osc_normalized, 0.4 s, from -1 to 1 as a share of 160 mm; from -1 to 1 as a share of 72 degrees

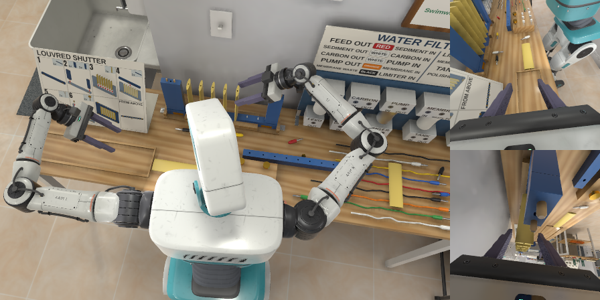R 539 -45 987, 7 76 -64, -100 10 1, 70. L 358 405 913, -6 -66 -75, -100 9 0, 70. Base. Camera -209 -33 2106, 42 2 -91, 7 -100 0

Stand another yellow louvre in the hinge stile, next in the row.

[-0.071, 0.052, 0.251, -0.020, -0.097, 0.082, -0.09, 0.000, 0.000, 0.000, 0.000, 0.000, 0.000, -0.09, 0.000, 0.000, 0.000]
